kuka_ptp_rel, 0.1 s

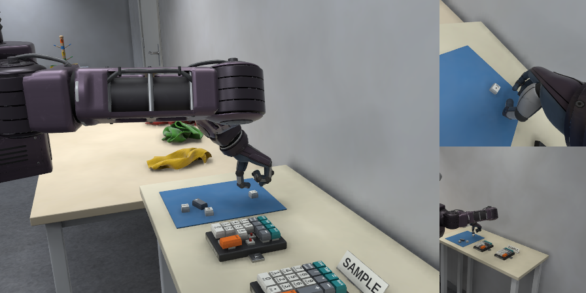R joints 90 29 -111 102 46 -71 99, 546 -71 35, -1 -1 -100, 98 -20 0, 11, tips 14 23 90, 14 56 92, 5 37 63, -8 34 55, -18 32 50. Torso joints 671. Base. Camera -20 -859 428, 50 82 -29, 85 -53 -4

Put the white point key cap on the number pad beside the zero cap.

PTP_REL {A1 -0.38, A2 -1.00, A3 0.25, A4 -1.43, A5 0.19, A6 0.21, A7 -0.34}
GRIP(11.9)
